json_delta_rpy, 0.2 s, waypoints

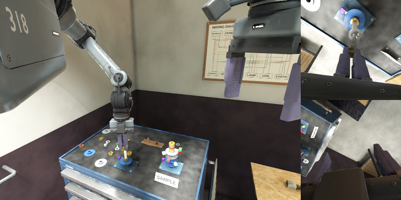R 387 -64 455, 0 0 -100, 0 -100 0, 94. L 206 345 131, -5 -18 -98, 96 -26 0, 11. Base. Camera 149 -244 542, 28 90 -33, 95 -31 -3

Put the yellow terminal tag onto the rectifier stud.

{"right": {"position": {"x": 0.0, "y": -0.2, "z": -0.8}}, "left": {"position": {"x": 8.9, "y": -5.0, "z": -6.0}, "rotation": {"roll": 5.2, "pitch": -1.4, "yaw": 14.8}, "grip": 0.00}, "base": {"forward": -0.2, "left": -0.1, "turn_left": 0.0}}
